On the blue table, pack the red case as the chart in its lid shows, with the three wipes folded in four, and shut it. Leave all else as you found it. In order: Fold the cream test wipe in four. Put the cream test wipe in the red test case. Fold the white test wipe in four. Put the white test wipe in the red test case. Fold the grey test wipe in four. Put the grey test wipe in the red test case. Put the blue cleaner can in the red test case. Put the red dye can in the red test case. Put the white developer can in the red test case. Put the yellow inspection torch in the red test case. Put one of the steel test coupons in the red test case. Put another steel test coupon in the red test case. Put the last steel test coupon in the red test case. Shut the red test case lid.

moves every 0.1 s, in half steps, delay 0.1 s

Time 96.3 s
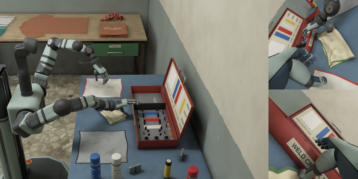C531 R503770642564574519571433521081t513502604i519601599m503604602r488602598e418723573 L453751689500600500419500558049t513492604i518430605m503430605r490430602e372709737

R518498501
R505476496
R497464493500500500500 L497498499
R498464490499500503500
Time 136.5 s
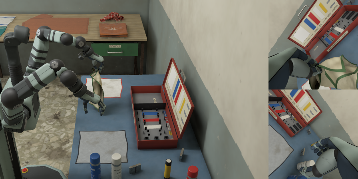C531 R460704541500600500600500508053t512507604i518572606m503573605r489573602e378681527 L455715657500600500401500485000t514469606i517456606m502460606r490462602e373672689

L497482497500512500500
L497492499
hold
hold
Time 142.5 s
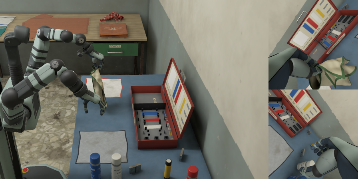C531 R461704542500600500600500508053t512507604i518572606m503573605r489573602e380681528 L455712657500600500400500492000t514469605i517456606m502461606r490462602e374673691

B542526501
B546529501
B547530500
B543528500
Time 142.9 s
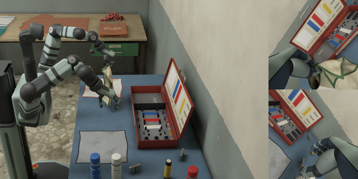C531 R479705555500600500600500508053t512507604i518572606m503573605r489573602e396681541 L473713671499600500400499492000t514469605i517456606m502461606r490462602e391673704

B536523500
B526516500
B514508500
hold
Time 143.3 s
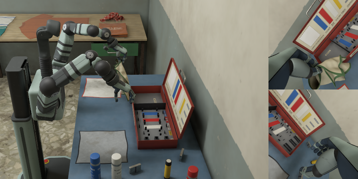C531 R494705567499600500600501508053t512507604i518572606m503573605r489573602e411681552 L488713682499600500400499492000t514469605i517456606m502461606r490462602e405672715

hold
hold
hold
hold
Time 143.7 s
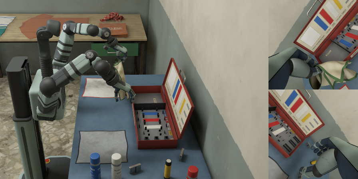C531 R493704566500600500600500508053t512507604i518572606m503573605r489573602e412681552 L487712681500600500400500492000t514469605i517456606m502461606r490462602e406672715

hold
hold
hold
hold
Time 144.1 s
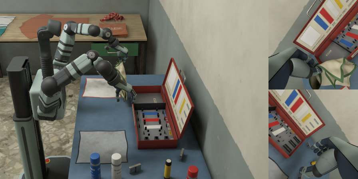C531 R495705567500600500600500508053t512507604i518572606m503573605r489573602e412681553 L489712682500600500400500492000t514469605i517456606m502461606r490462602e407672715

hold
hold
hold
hold
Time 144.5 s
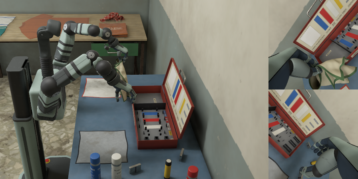C531 R495705567500600500600500508053t512507604i518572606m503573605r489573602e412681552 L489712682500600500400500492000t514469605i517456606m502461606r490462602e407672715

hold
hold
L502490504500502500500
L507480506500506500500
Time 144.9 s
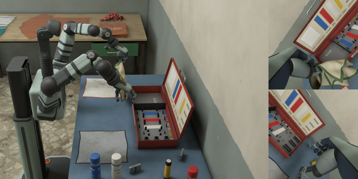C531 R494704567500600500600500508053t512507604i518572606m503573605r489573602e412681553 L488712682500600500400500492000t514469605i517456606m502461606r490462602e407672715

L510476508500508500500
L510476508500508500500
L513476509499508498500
L515478509499510498500
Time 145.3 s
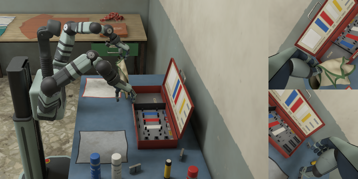C531 R494704567500600500600500508053t512507604i518572606m503573605r489573602e412681553 L491708683499600500400499497000t514469605i517456606m502461606r490462602e407672714

L517482508500510500500
L521486508500510500500
L525490506499510498500
L529496506499508498500
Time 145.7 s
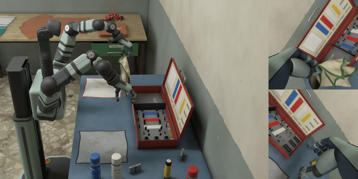C531 R494704567500600500600500508053t512507604i518572606m503573605r489573602e412681553 L496704685500600500400500505000t514468605i517456606m502461606r490462602e410673711

L534500506500508500500
L538502507500510500500
L540502506500510500500
L536504506500508500500
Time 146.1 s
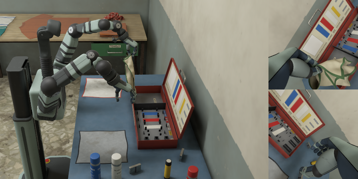C531 R494704567500600500600500508053t512507604i518572606m503573605r489573602e412681552 L503704686500600500401500512000t514468605i517456606m502461606r490462602e416675709

L526504503499508498500
L515504504499508498500
L507508506
L503514503
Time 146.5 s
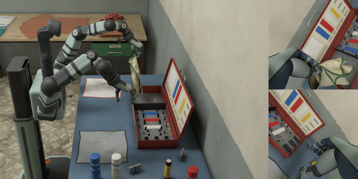C531 R495705567500600500600500508053t512507604i518572606m503573605r489573602e412681552 L510705686500600500402500518000t514468605i517456606m502461606r490462602e421677707

L501522502
L501528502
L501530502
L498530501
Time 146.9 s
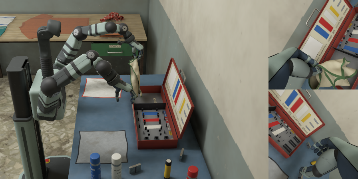C531 R494704567500600500600500508053t512507604i518572606m503573605r489573602e412681552 L511710687500600500402500518000t514468605i517456606m502461606r490462602e422678710

L498532501
L499532503
L499530503
L498526501
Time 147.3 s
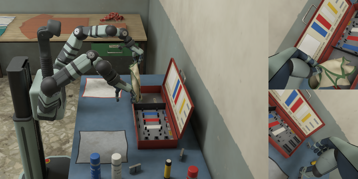C531 R494704567500600500600500508053t512507604i518572606m503573605r489573602e412681552 L512717687500600500402500518000t514468605i517456606m502461606r490462602e422679714

L496514502
hold
hold
L498498501
